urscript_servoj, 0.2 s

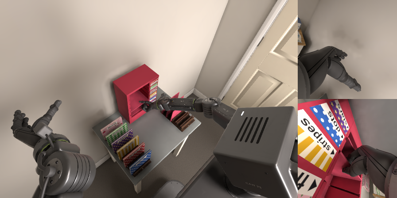R joints 47 34 -78 54 -23 10 -86, 671 -203 145, 88 47 10, 2 18 -98, 0, tips 10 30 105, 22 41 105, 7 43 105, -8 34 50, -17 32 46. L joints -35 105 75 131 57 -74 161, 491 271 732, 86 -50 -12, -47 -86 21, 81, tips 13 10 103, 18 -89 104, 3 -89 105, -11 -90 102, -24 -88 86. Torso joints 854. Base. Camera 153 225 1076, 43 -42 -80, -66 -75 4
servoj([0.8153, 0.5925, -1.3598, 0.9359, -0.3975, 0.1781, -1.4986]) # right
rq_move(255) # right
set_thumb([0.010, 0.030, 0.105]) # right
set_index([0.022, 0.041, 0.105]) # right
set_middle([0.007, 0.043, 0.105]) # right
set_ring([-0.008, 0.034, 0.050]) # right
set_little([-0.017, 0.032, 0.046]) # right
servoj([-0.6069, 1.8385, 1.3130, 2.2863, 0.9998, -1.2881, 2.8110]) # left
rq_move(0) # left
set_thumb([0.013, 0.010, 0.103]) # left
set_index([0.018, -0.089, 0.104]) # left
set_middle([0.003, -0.089, 0.105]) # left
set_ring([-0.011, -0.090, 0.102]) # left
set_little([-0.024, -0.088, 0.086]) # left
set_torso([0.854])
set_base([0.000, 0.000, 0.0000])

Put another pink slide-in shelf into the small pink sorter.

servoj([0.8173, 0.5877, -1.3588, 0.9296, -0.3981, 0.1793, -1.4993]) # right
set_thumb([0.010, 0.030, 0.104]) # right
set_middle([0.007, 0.044, 0.105]) # right
set_ring([-0.008, 0.034, 0.049]) # right
set_little([-0.016, 0.032, 0.046]) # right
